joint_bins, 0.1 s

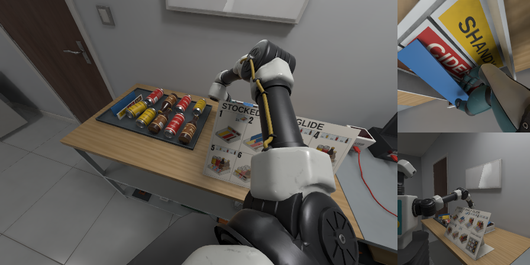R joints -55 135 61 -86 60 146, 393 -670 63, -53 -84 -12, 40 -12 -91, 24, tips 15 27 124, 24 67 125, 6 66 125, -10 40 66, -21 39 60. Torso joints 278. Base. Head -40 43. Camera 99 -59 516, 50 -47 -73, -64 -77 6

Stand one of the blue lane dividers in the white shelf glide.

128 128 128 128 128 128 39 128 128 128 128 128 128 128 128 128 128 128 128 128 128 128 128 128 128 128 128 128
